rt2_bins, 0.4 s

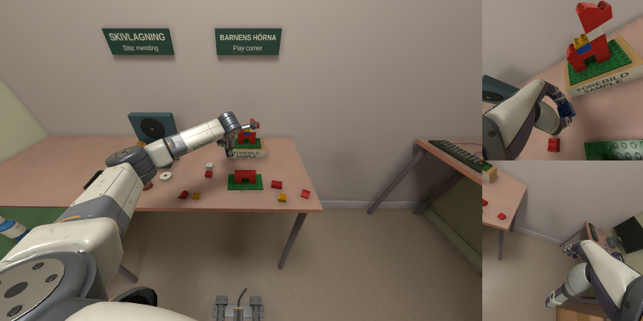R 400 -380 324, 0 0 -100, 100 0 0, 96, tips 15 -12 123, 21 106 124, 4 106 125, -13 107 122, -28 104 102. L 683 337 98, 0 0 -100, -76 -64 -1, 25, tips 15 -27 124, 23 -67 125, 7 -67 125, -10 -41 57, -21 -40 52. Base. Head 23 39. Camera 128 34 554, 71 31 -63, 40 -92 0

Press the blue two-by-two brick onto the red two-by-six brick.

0 128 128 128 128 128 128 0 128 128 128 128 128 128 128 128 128 128 128 128 128 128 128 93 71 132 129 127 89 227 128 128 128 128 128 128 128 128 128 127 127 127 128 127 127 128 128 128 128 128
